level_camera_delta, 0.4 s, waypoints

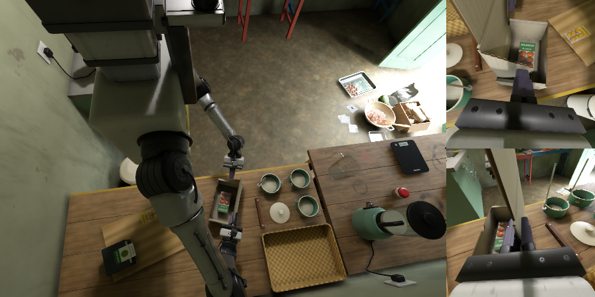R 94 1033 79, 23 17 96, 97 -15 -20, 7. L 85 1038 272, -9 57 -82, -97 15 21, 0. Base. Camera 1192, 4 93 38, 100 -4 0

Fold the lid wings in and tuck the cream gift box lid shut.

R478508505493500466497 L483522503493500466500 B500500500
